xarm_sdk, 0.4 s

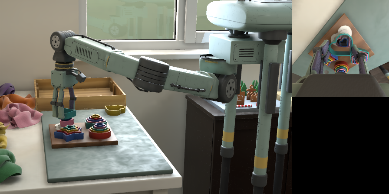R 759 -72 98, 0 0 -100, -69 -72 0, 62. Base. Camera 872 1528 547, -24 -94 -24, -97 24 2
arm.set_servo_cartesian([758.9, -71.8, 97.6, 180.0, 0.4, -43.7])
arm.set_gripper_position(443)
base.move(0.0, 0.0, 0.0)

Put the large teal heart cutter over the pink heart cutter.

arm.set_servo_cartesian([759.0, -78.7, 97.1, 179.7, 0.1, -45.0])
arm.set_gripper_position(403)
base.move(0.1, 0.0, 0.0)
